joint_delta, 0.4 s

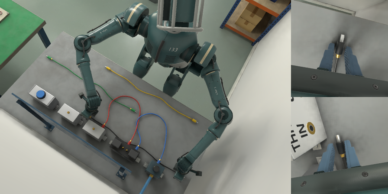R joints 89 27 -108 76 -103 73 -34, 579 -186 20, 20 -18 -96, -98 1 -21, 22. L joints 93 47 -118 61 -88 66 -74, 576 448 18, 10 19 -98, 99 0 10, 23. Torso joints 366. Base. Camera 788 196 1392, -34 -11 -94, -53 84 9

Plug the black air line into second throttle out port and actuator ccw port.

R495490500492498498504500 L495497501494501496497500 B500500500
